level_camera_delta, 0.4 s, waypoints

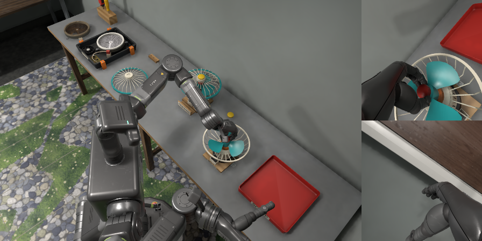R 226 621 160, 98 -12 16, 16 -2 -99, 96, tips 15 -12 123, 21 106 124, 4 106 125, -13 107 122, -28 104 102. L 245 1127 734, 0 100 0, -92 0 -39, 24, tips 16 -27 124, 23 -65 125, 6 -66 125, -10 -40 60, -21 -40 54. Base. Camera 1298, 1 80 60, 100 -1 0

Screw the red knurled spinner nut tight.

R500499500500500500500t500500500 L499500502499581500485t499485496i499507498m500507497r500499497l500500499 B500500500
